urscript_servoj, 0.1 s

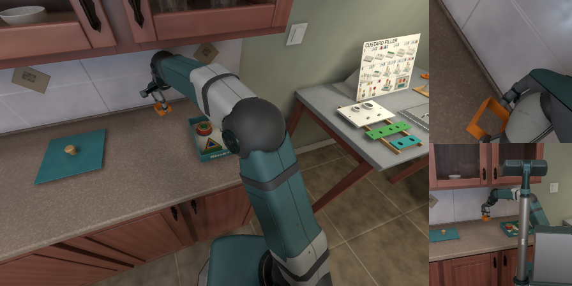R joints -41 32 69 41 -4, 565 459 987, 3 -3 -100, 72 70 0, 32, tips 15 14 125, 15 78 125, 6 43 71. Torso joints 478. Base. Head 6 50. Camera 17 182 1426, 64 7 -76, 11 -99 0
servoj([-0.7183, 0.5640, 1.2056, 0.7203, -0.0651])
rq_move(170)
set_thumb([0.015, 0.014, 0.125])
set_index([0.015, 0.078, 0.125])
set_middle([0.006, 0.043, 0.071])
set_torso([0.478])
set_base([0.000, 0.000, 0.0000])
set_head([0.1063, 0.8668])

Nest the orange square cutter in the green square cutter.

servoj([-0.6796, 0.4739, 1.3342, 0.6825, -0.0760])
rq_move(180)
set_thumb([0.015, 0.017, 0.125])
set_index([0.015, 0.077, 0.125])
set_base([0.000, 0.000, -0.0001])
